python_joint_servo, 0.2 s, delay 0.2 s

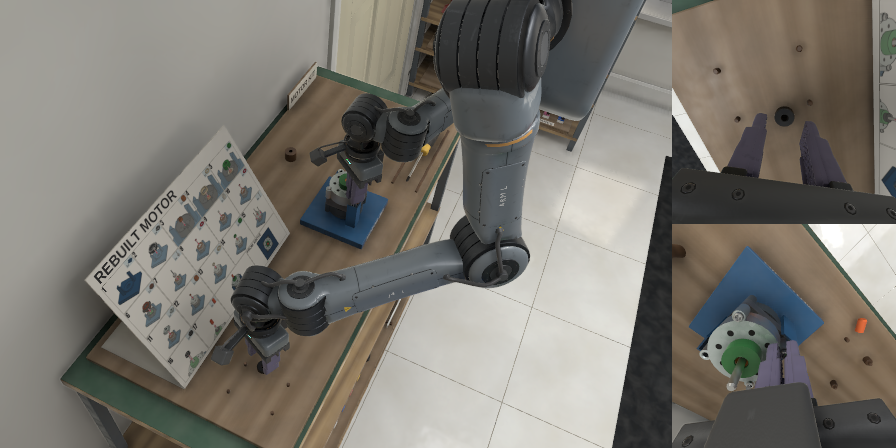R joints 2 3 -68 93 68 -93 124, 249 29 124, 0 0 -100, -82 58 0, 8. L joints -18 -6 36 97 -30 -78 -121, 251 408 58, 0 0 -100, 91 -41 0, 37. Torso joints 651. Base. Camera -37 849 1087, 23 -59 -78, -90 -44 6
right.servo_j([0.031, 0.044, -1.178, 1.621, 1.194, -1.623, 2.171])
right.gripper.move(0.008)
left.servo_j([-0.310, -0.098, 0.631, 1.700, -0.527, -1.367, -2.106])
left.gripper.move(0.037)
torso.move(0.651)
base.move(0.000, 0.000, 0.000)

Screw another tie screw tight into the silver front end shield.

right.servo_j([0.041, 0.037, -1.193, 1.611, 1.252, -1.628, 2.538])
right.gripper.move(0.023)
left.servo_j([-0.309, -0.098, 0.632, 1.701, -0.528, -1.368, -2.106])
